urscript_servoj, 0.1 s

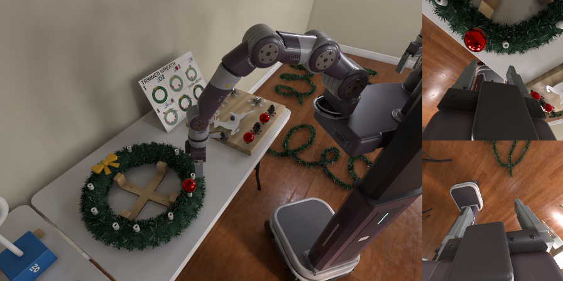R joints 44 12 35 98 0 35 -44, 315 -439 1067, 0 0 -100, 0 -100 0, 94. L joints 86 52 15 80 0 32 -11, 95 649 946, 0 0 -100, 96 -28 0, 69. Torso joints 830. Base. Camera -489 774 1652, 69 -20 -70, -27 -96 0
servoj([0.7763, 0.2126, 0.6091, 1.7065, -0.0020, 0.6137, -0.7747]) # right
rq_move(0) # right
servoj([1.4933, 0.9089, 0.2691, 1.3954, -0.0062, 0.5667, -0.1959]) # left
rq_move(68) # left
set_torso([0.830])
set_base([0.000, 0.000, 0.0000])

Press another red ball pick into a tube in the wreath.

servoj([0.7770, 0.2083, 0.6285, 1.6938, -0.0006, 0.6120, -0.7764]) # right
servoj([1.4007, 0.8239, 0.3249, 1.5516, -0.0034, 0.4499, -0.2331]) # left
rq_move(57) # left
set_torso([0.832])
set_base([0.000, 0.000, -0.0003])
